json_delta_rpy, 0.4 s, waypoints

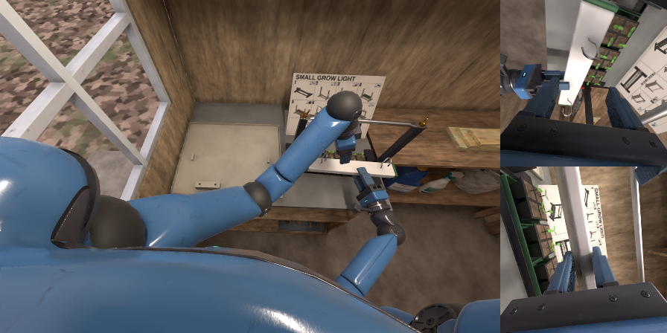R 541 -285 165, 91 42 -1, 1 0 100, 30. L 537 -174 281, 23 -34 -91, 95 30 12, 75. Base. Camera 96 18 792, 49 14 -86, 27 -96 0

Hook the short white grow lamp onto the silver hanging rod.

{"right": {"position": {"x": 56.3, "y": 9.9, "z": 35.6}, "rotation": {"roll": 0.2, "pitch": -0.3, "yaw": 0.0}, "grip": 0.00}, "left": {"position": {"x": -30.9, "y": 157.0, "z": -12.8}, "rotation": {"roll": -10.4, "pitch": -4.4, "yaw": 21.2}}}
